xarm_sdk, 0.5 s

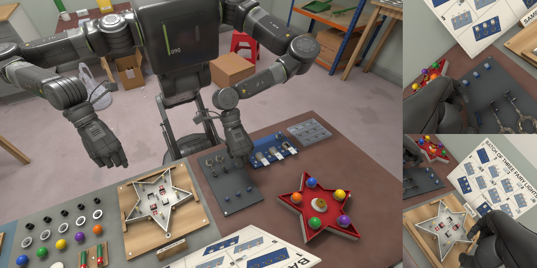R 398 -329 952, 0 0 -100, 94 34 0, 17, tips 15 24 124, 15 69 125, 7 43 74, -10 40 66, -21 39 60. L 468 9 827, 1 0 -100, -100 0 -1, 10, tips 18 -29 106, 18 -64 108, 7 -44 74, -10 -40 66, -21 -39 59. Base. Camera 817 -205 1420, -65 20 -74, 37 93 -8
right.set_servo_cartesian([397.7, -329.5, 951.9, -179.9, -0.2, 110.0])
right.set_gripper_position(148)
right.move_thumb(15.1, 24.5, 124.4)
right.move_index(15.5, 69.0, 125.4)
right.move_middle(6.7, 43.3, 73.6)
right.move_ring(-9.5, 40.0, 66.3)
right.move_little(-21.5, 39.0, 59.5)
left.set_servo_cartesian([468.3, 8.6, 827.1, -179.4, 0.1, -89.7])
left.set_gripper_position(88)
left.move_thumb(17.5, -29.1, 106.0)
left.move_index(17.9, -64.2, 107.9)
left.move_middle(6.6, -43.9, 74.4)
left.move_ring(-10.0, -40.0, 66.1)
left.move_little(-21.1, -39.3, 59.2)
base.move(0.0, 0.0, 0.0)

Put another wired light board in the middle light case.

right.set_servo_cartesian([397.6, -328.9, 951.7, -179.8, -0.2, 110.1])
right.move_thumb(15.3, 24.8, 124.4)
right.move_index(15.4, 68.9, 125.3)
right.move_middle(6.7, 43.4, 73.8)
right.move_ring(-9.6, 40.0, 66.5)
right.move_little(-21.3, 39.1, 59.5)
left.set_servo_cartesian([464.3, -28.2, 805.1, -180.2, 0.1, -89.8])
left.set_gripper_position(90)
left.move_thumb(17.6, -28.9, 106.2)
left.move_index(17.9, -63.8, 107.5)
left.move_middle(6.6, -43.9, 74.6)
left.move_ring(-10.0, -39.9, 65.8)
left.move_little(-21.6, -39.5, 58.4)
base.move(0.0, -0.1, 0.0)
